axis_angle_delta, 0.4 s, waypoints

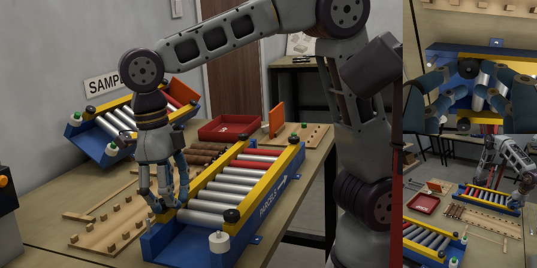R 613 322 91, -9 -1 -100, 12 -99 0, 29, tips 18 -23 147, 18 22 147, -18 13 144, -18 -11 144. Camera 205 887 434, 48 -83 -30, -88 -47 -10

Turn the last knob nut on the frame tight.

position: 0.8 -1.2 0.0; rotation: 0.00 0.00 1.00 55.0; gripper: 3.4; thumb: 0.1 -0.2 0.0; index: 0.0 0.3 0.0; middle: 0.0 1.0 0.2; ring: 0.0 -1.2 0.2
